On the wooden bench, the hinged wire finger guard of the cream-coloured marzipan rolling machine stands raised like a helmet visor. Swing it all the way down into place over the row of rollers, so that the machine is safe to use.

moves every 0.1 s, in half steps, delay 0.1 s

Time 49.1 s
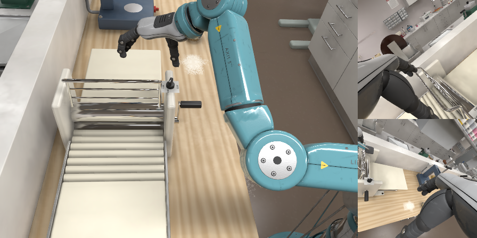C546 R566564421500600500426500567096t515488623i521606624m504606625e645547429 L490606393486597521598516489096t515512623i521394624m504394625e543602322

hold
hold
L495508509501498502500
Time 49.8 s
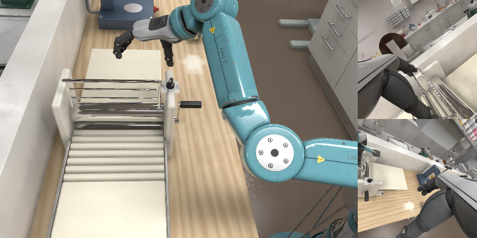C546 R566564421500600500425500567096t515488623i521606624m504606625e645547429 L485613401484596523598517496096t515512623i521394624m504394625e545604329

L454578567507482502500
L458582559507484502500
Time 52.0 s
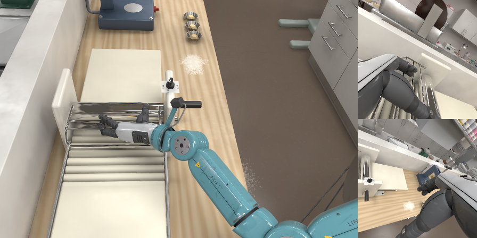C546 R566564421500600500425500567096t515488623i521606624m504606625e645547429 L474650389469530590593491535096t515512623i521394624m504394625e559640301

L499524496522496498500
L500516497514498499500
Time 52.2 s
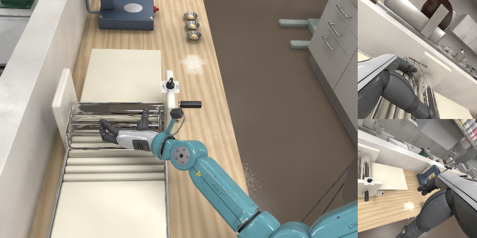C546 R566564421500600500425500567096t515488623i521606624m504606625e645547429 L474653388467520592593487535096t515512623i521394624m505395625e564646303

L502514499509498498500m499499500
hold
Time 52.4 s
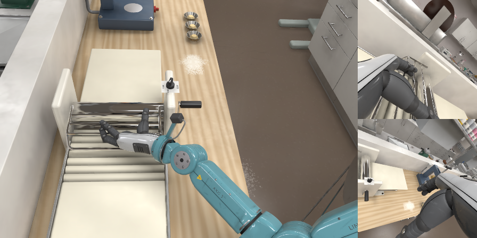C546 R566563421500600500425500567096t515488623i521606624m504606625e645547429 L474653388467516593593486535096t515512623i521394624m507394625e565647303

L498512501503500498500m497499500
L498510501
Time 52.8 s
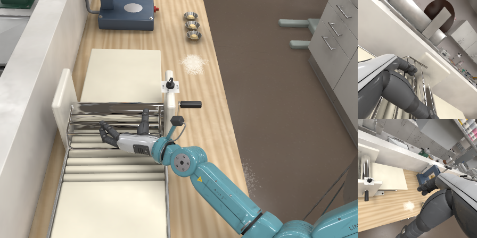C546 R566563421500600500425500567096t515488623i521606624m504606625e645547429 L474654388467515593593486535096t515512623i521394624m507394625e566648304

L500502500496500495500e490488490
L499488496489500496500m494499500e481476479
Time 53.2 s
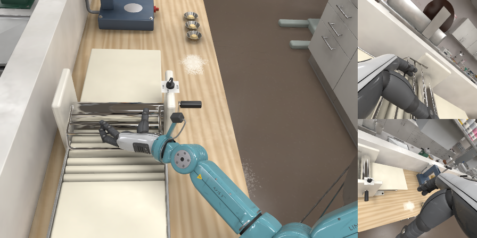C546 R565564421500600500425500567096t515488623i521606624m504606625e645547429 L474651387467521592592487536096t515512623i521394624m502393625e563645300

L528426458497502500500m501500500
L544420452
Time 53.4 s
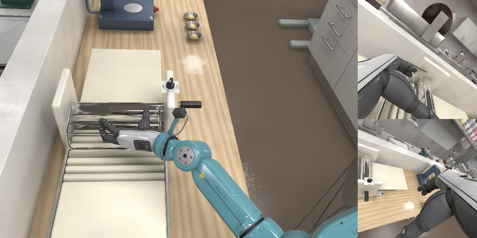C546 R565564421500600500425500567096t515488623i521606624m504606625e645547429 L476646384467521592592487536096t515512623i521394624m500393625e563643297

L556422455m503501500e506462424
L563432463e509464431
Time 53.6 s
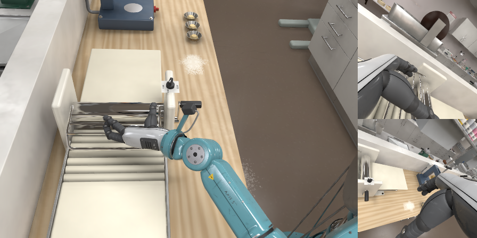C546 R566564421500600500425500567096t515488623i521606624m504606625e645547429 L482635377467522592593488536096t515512623i521394624m503393625e563637285

L557444472m501500500e509468444
L541462480e506476462
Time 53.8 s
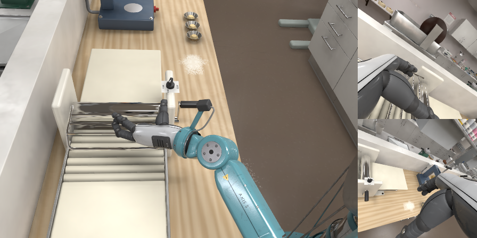C546 R566564421500600500425500567096t515488623i521606624m504606625e645547429 L489629374467522592593488536096t515512623i521394624m504394625e564634279

L524478489
hold
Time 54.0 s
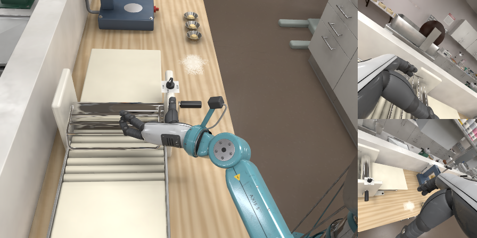C546 R566564421500600500425500567096t515488623i521606624m504606625e645547429 L491627373467522592593488536096t515512623i521394624m504394625e564632277

hold
L500500500
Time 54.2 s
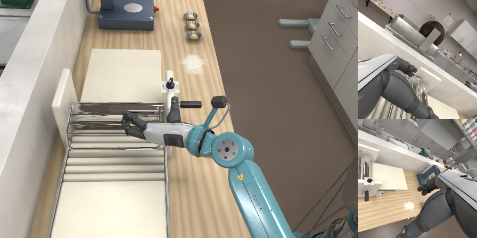C546 R566564421500600500425500567096t515488623i521606624m504606625e645547429 L492627373468522592593488536096t515512623i521394624m504393625e564632277

hold
hold
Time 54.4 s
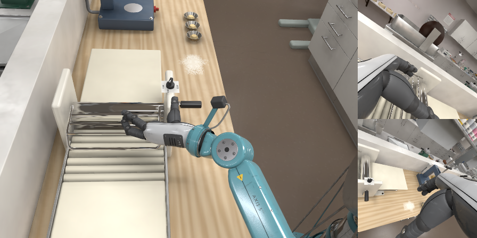C546 R566564421500600500425500567096t515488623i521606624m504606625e645547429 L492627373468522592593488535096t515512623i521394624m504393625e565632276

hold
hold
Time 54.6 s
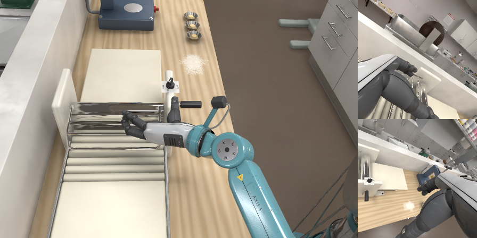C546 R566564421500600500425500567096t515488623i521606624m504606625e645547429 L492627373468522592593488535096t515512623i521394624m504393625e565632276

hold
hold
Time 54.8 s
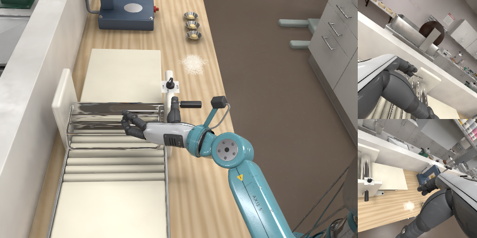C546 R566564421500600500425500567096t515488623i521606624m504606625e645547429 L492627373468522592593488535096t515512623i521394624m504393625e565632276

done
